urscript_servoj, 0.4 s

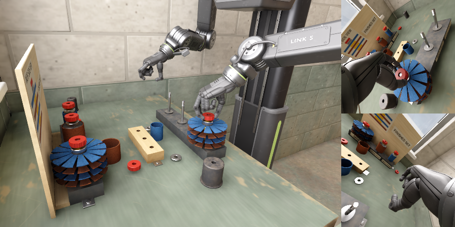R joints -23 23 -27 129 -22 -61 43, 351 -142 152, 18 0 -98, 98 -3 18, 26, tips 13 13 90, 13 66 91, 5 37 62, -8 34 55, -18 33 50. L joints 10 60 -70 129 -3 -49 56, 292 152 119, 0 0 -100, -87 50 0, 25, tips 15 -19 104, 20 -57 105, 4 -56 105, -8 -33 52, -17 -33 46. Torso joints 932. Base. Camera 658 595 358, -44 -81 -39, -88 46 4
servoj([-0.3963, 0.4088, -0.4799, 2.2535, -0.3857, -1.0624, 0.7583]) # right
rq_move(173) # right
set_thumb([0.013, 0.013, 0.090]) # right
set_index([0.013, 0.066, 0.091]) # right
set_middle([0.005, 0.037, 0.062]) # right
set_ring([-0.008, 0.034, 0.055]) # right
set_little([-0.018, 0.033, 0.050]) # right
servoj([0.1815, 1.0505, -1.2296, 2.2505, -0.0580, -0.8630, 0.9855]) # left
rq_move(175) # left
set_thumb([0.015, -0.019, 0.104]) # left
set_index([0.020, -0.057, 0.105]) # left
set_middle([0.004, -0.056, 0.105]) # left
set_ring([-0.008, -0.033, 0.052]) # left
set_little([-0.017, -0.033, 0.046]) # left
set_torso([0.932])
set_base([0.000, 0.000, 0.0000])

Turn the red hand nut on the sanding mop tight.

servoj([-0.3970, 0.4100, -0.4789, 2.2536, -0.3845, -1.0613, 0.7588]) # right
set_little([-0.018, 0.033, 0.049]) # right
servoj([0.3037, 1.0964, -1.3128, 2.2197, 0.1206, -0.6983, 0.7350]) # left
rq_move(221) # left
set_thumb([0.014, -0.050, 0.092]) # left
set_index([0.018, -0.042, 0.100]) # left
set_middle([0.004, -0.042, 0.099]) # left
set_ring([-0.008, -0.033, 0.050]) # left
set_little([-0.017, -0.033, 0.044]) # left
